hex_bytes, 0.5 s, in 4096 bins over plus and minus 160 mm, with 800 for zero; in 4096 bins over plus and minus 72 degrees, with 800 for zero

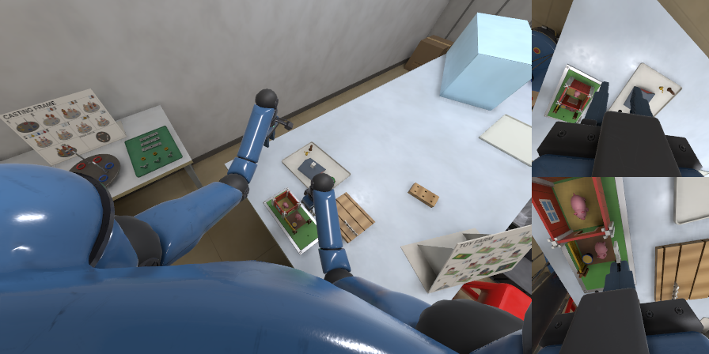R 202 772 315, 1 100 0, 83 -1 56, 3. L 13 599 567, 5 99 11, 53 -12 84, 36. Base. Camera 893, 0 85 53, 100 0 0

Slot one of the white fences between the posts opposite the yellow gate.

8397918178018027F4FFF8008008008008008009CD800800800
